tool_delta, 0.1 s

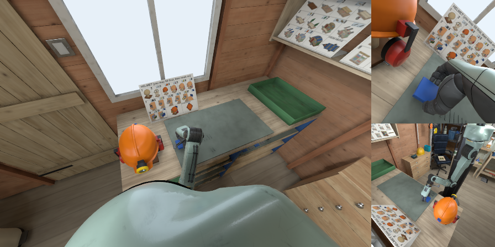R -22 721 418, 2 100 -2, -40 3 92, 59, tips 20 15 149, 31 93 150, 8 93 150, -14 51 68. Base. Head -36 52. Camera 781, 0 78 62, 100 0 0

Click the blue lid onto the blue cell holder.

R500500502497502500485t500508500i500496500m500496499r500499501 B500500500 E501500
